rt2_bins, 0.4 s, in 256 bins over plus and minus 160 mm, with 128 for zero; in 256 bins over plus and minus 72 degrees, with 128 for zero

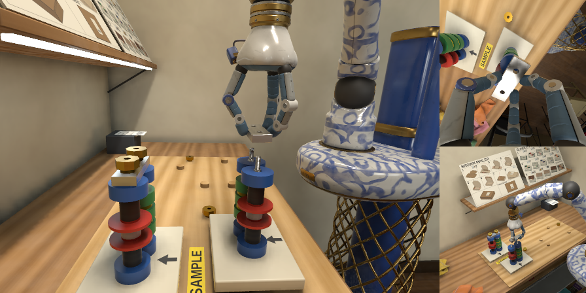R 501 234 229, -1 -1 -100, -95 30 0, 31, tips 0 -29 147, 16 12 145, -16 13 144. Base. Camera 713 600 300, -35 -91 -25, -94 35 4

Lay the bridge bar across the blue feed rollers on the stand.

0 131 135 121 128 127 130 227 128 128 128 128 128 128 128 128 128 128 128 128
